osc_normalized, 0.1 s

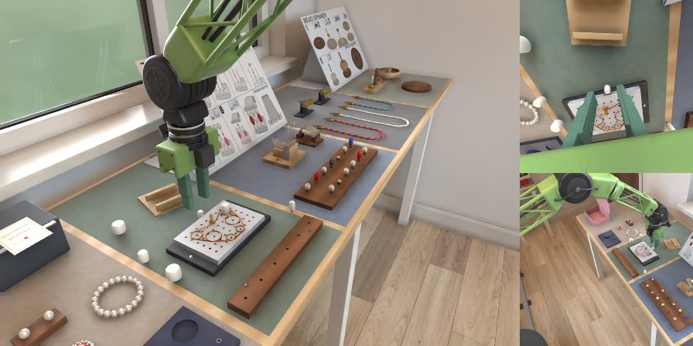R 1097 -54 46, 0 0 -100, -1 -100 0, 34. Camera 673 360 446, 48 -72 -50, -84 -54 -2

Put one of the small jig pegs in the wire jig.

[0.000, -0.005, -0.043, 0.000, 0.000, 0.000, 0.54]
